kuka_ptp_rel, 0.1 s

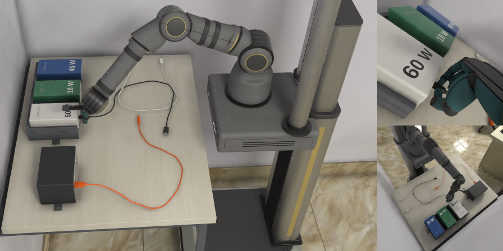R joints 5 61 23 78 108 -65 -30, 578 -20 42, 23 -2 -97, -5 -100 1, 0, tips 13 30 90, 16 47 92, 5 38 53. Torso joints 574. Base. Camera 413 1276 1281, -10 -71 -70, -99 9 5

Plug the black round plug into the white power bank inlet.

PTP_REL {A1 0.02, A2 -0.06, A3 0.01, A4 0.09, A5 -0.01, A6 0.02, A7 0.05}
GRIP(0.0)
